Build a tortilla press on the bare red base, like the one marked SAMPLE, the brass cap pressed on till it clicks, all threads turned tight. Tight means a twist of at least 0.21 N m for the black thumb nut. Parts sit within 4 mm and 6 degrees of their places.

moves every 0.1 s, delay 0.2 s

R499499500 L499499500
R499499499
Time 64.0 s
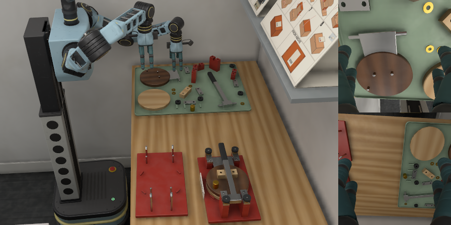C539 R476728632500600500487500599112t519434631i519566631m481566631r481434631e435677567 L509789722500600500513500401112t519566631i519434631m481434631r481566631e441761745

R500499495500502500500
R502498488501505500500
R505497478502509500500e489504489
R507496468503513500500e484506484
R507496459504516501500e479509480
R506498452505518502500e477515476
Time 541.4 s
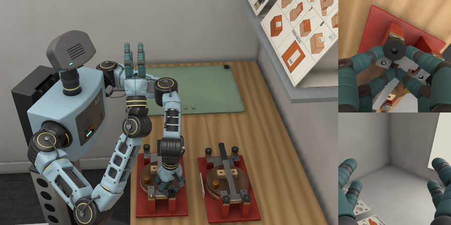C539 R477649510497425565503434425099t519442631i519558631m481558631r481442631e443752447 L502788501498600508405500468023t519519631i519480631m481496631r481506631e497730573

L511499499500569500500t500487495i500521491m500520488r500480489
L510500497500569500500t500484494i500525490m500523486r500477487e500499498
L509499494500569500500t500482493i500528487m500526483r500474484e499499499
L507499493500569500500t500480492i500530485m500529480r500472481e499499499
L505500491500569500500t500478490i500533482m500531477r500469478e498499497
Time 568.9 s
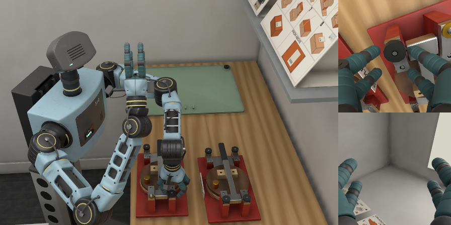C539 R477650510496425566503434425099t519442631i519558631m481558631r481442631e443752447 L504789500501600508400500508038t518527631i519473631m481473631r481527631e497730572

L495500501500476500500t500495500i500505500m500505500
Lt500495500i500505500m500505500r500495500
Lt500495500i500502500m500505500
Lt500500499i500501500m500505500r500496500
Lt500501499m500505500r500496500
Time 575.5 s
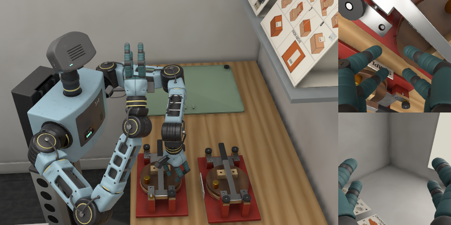C539 R477649511497425566503434425099t519442631i519558631m481558631r481442631e443752447 L508786524507600506432501573027t519518631i519474631m481485631r481518631e505727600

L501500579t500495500r500496500
L501500579502500500500t500496500r500494500e482502572
L502500578t500497499i500506499m500505498r500494498e474503573
L502500578502500500500t500491496i500518495m500515493r500485493e466503571
L502500578t500499500i500505500m500499500r500498500
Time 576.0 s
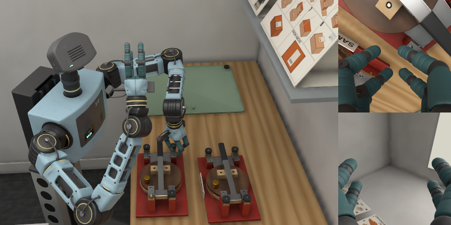C539 R477649511497425566503434425099t519442631i519558631m481558631r481442631e443752447 L509786558508599506432501573021t519511631i519474631m481490631r481512631e499728634

L502500578502500499500i500503501
L502500578i500501502m500496502r500502502
L502500578m500498501
L502499578i500504500
L502499579502500499500i500505500
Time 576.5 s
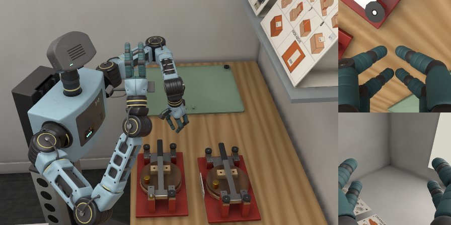C539 R477649511497425566503434425099t519442631i519558631m481558631r481442631e443752447 L510786592509599507432501573010t519509631i519483631m481491631r481509631e476732662

L502499579i500505500e433513525
L502500579t500498499i500503499m500503498r500496498e439513517
L502500578502500500500t500501500i500503500m500499500r500499500e445512511
L502500578m500499500r500501500e452510506
L502499578502500499500r500502501
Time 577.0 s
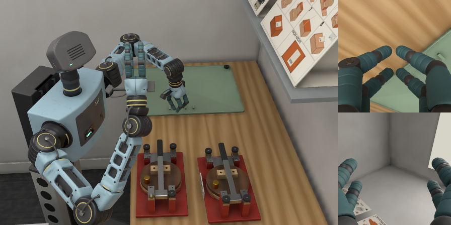C539 R477649511497425566503434425099t519442631i519558631m481558631r481442631e443752447 L511786626510599507432501573003t519508630i519489631m481492630r481508631e447737674

L502499579
L501499579503500499500
L501500579e482502499
L502499579e490503499
L502499579502500499500e497501500
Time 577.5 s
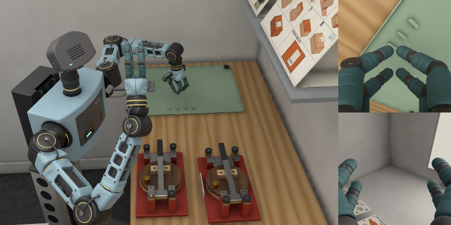C539 R477649511497425566503434425099t519442631i519558631m481558631r481442631e443752447 L512786661510599509432501574003t519510631i519491631m481490631r481510631e432739674

L502499579e501500500
L501499579
L502498579502500498500
L502499578
L501499578
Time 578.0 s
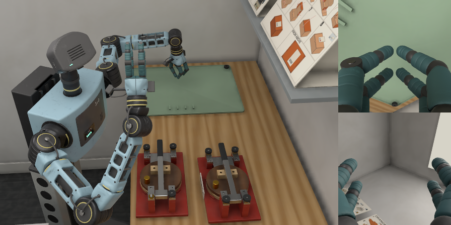C539 R477649511497425566503434425099t519442631i519558631m481558631r481442631e443752447 L513786695511599509432501574003t519510631i519491631m481490631r481510631e433739674

L501499576503499499500
L501499567
L501499553
L500499532
L499498515
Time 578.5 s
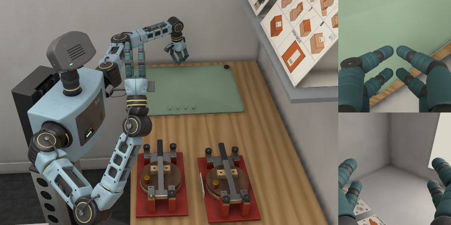C539 R477649511497425566503434425099t519442631i519558631m481558631r481442631e443752447 L514786727512599510432501573003t519510631i519491631m481490631r481510631e450736673

hold
hold
hold
hold
hold
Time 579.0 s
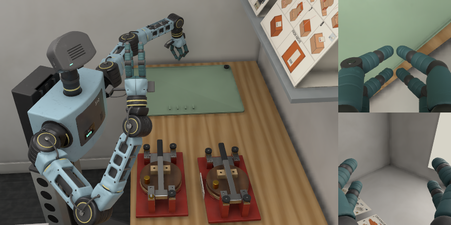C539 R477649511497425566503434425099t519442631i519558631m481558631r481442631e443752447 L514786733512599511432500573003t519510631i519491631m481490631r481510631e453735673

hold
L498499498
hold
hold
hold
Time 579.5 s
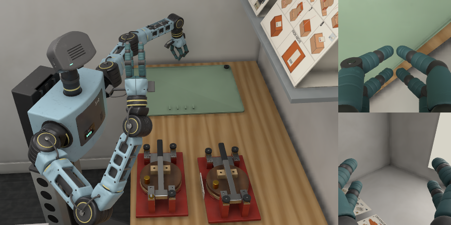C539 R477649511497425566503434425099t519442631i519558631m481558631r481442631e443752447 L514786733512599512432500573003t519510631i519491631m481490631r481510631e453735673

hold
B497503497
B492509491
L498499500 B486516485
B480522479
B475528474
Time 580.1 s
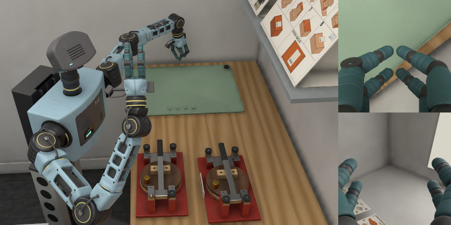C539 R476650512498424565502435424099t519442631i519558631m481558631r481442631e438752451 L516785733513599512433500574003t519510631i519491631m481490631r481510631e454735676

B471533468
B467538464
B464542460
B461546456
B459549453
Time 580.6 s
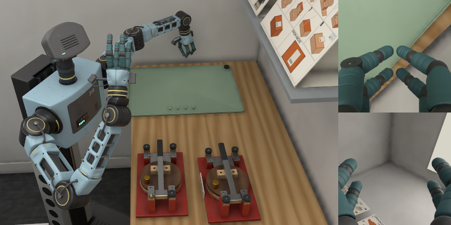C539 R461649526505425565493434425099t519442631i519558631m481558631r481442631e416752471 L528786741514599510442500582003t519510631i519491631m481490631r481510631e460735692

B457552452
B456553451
B455553451
B456552451
B457551452
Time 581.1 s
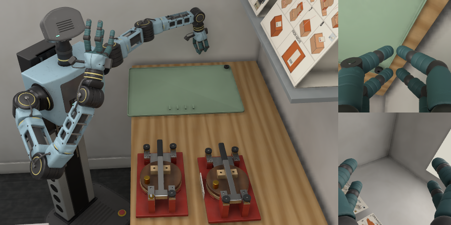C539 R444649551517425563479434428099t519442631i519558631m481558631r481442631e389752505 L549786750515599507458500591003t519510631i519491631m481490631r481510631e473735714

B459549454
B461546456
B464542460
B468538464
B472533469
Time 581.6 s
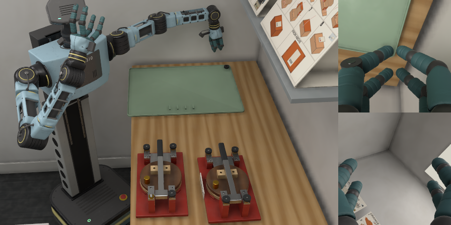C539 R432649577528425559467434432099t519442631i519558631m481558631r481442631e370752540 L570786754516599504475500597003t519510631i519491631m481490631r481510631e489735732

B476527474
B481521479
B486515485
B492509491
hold
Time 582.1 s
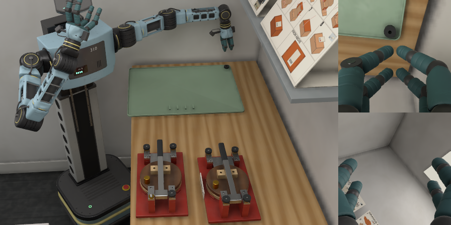C539 R427649593534425556460434436099t519442631i519558631m481558631r481442631e362752561 L583786755517599502485500599003t519510631i519491631m481490631r481510631e498735741

hold
hold
hold
hold
hold
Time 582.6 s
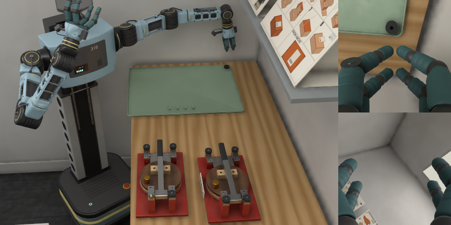C539 R426650593535424555459434436099t519442631i519558631m481558631r481442631e362752562 L584786754517599503486500599003t519510631i519491631m481490631r481510631e499735741

hold
hold
hold
R498503501e501503500 L498502500e501503499
R498510501e501510500 L498510501e501511499
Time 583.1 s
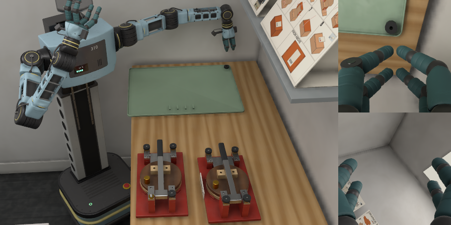C539 R426649594535425556459434436099t519442631i519558631m481558631r481442631e362752562 L584786755517599502486500599003t519510631i519491631m481490631r481510631e499735741

R498519501e501519500 L498519501e501519499
R498526500e500526500 L499526500e501525499
R498529500e500528500 L499528500e501527499
R498526500e501526500 L499524500e501528499
R498518501e502519500 L498517500e501521499
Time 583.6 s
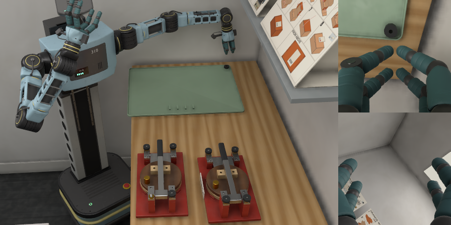C539 R426657594535425556459434436099t519442631i519558631m481558631r481442631e361761562 L584793755517599502486500599003t519510631i519491631m481490631r481510631e499743741

hold
hold
hold
hold
hold
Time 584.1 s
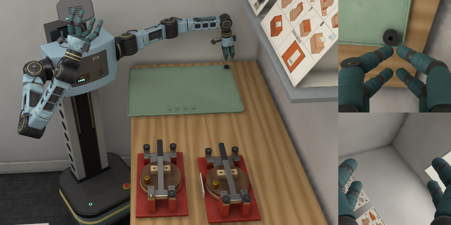C539 R426662595535425556459434436099t519442631i519558631m481558631r481442631e362765562 L584799755517599502486500599003t519510631i519491631m481490631r481510631e499748741

R498500500 L502511499
L506523497500501500500
L507526496500502499500
L505522498
L501516499
L499512500
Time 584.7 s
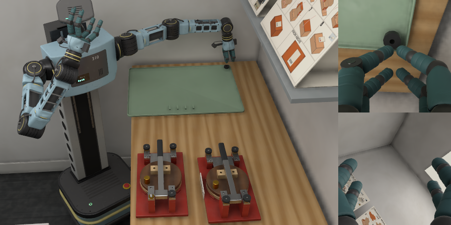C539 R427663594535425556460434436099t519442631i519558631m481558631r481442631e362766562 L586806754517599502488500599003t519510631i519491631m481490631r481510631e502749738

L498507500
L498503499
L499503495i500499501
L499503490t500500501
L499503486t500499501i500498501
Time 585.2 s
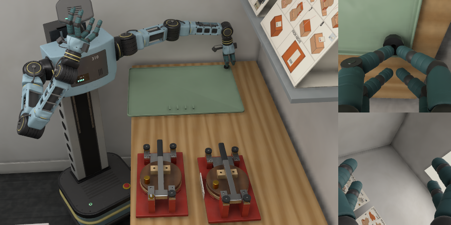C539 R426663594535425556459434436099t519442631i519558631m481558631r481442631e362766562 L586810753517598502488500599002t519510631i519492630m481490631r481510631e502749737

L499503485i500497501
L499503489
L500503494i500497501
hold
Li500497501
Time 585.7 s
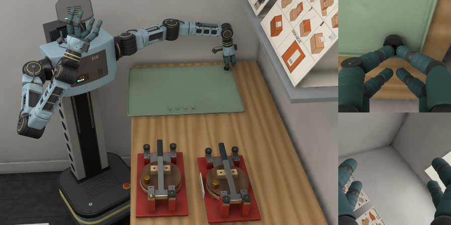C539 R426663594535425556459434436099t519442631i519558631m481558631r481442631e362766562 L586810748517598503488499599002t518509631i519491631m481490631r481510631e501749738

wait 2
L500497500
L499491500499498500500t500506500i500491501m500494500r500505499
L498489500497487500500t500518499i500479500m500482500r500517499
L496489500495474501500t500518500i500483500r500517500
L494491500493461502500t500512500i500490499m500488500
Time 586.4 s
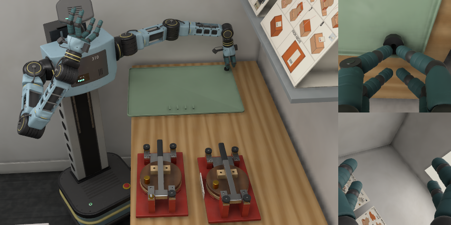C539 R427663594535425556460434436099t519442631i519558631m481558631r481442631e362766562 L587809748517599502486500599011t518512631i519486632m481488631r481512631e501749739

L494493499492452502500t500504500
L494494499492448503500
L495494499493446503500
L494494499493446504500
L494494499494446504500
